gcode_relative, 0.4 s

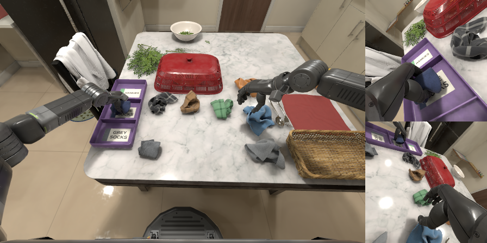R 502 -253 179, 0 0 -100, 77 64 0, 44, tips 15 18 124, 21 76 125, 4 77 125, -12 77 122, -27 79 109. L 617 306 30, 0 -1 -100, -100 5 0, 15, tips 15 -32 125, 21 -61 126, 4 -63 126, -13 -56 121, -27 -58 109. Base. Head 0 52. Camera 78 0 644, 60 0 -80, 0 -100 0

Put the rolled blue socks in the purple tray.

T2 G91 G1 X0.1 Y-0.1 Z-8.0 A0.0 B0.0 C0.0 S12.6
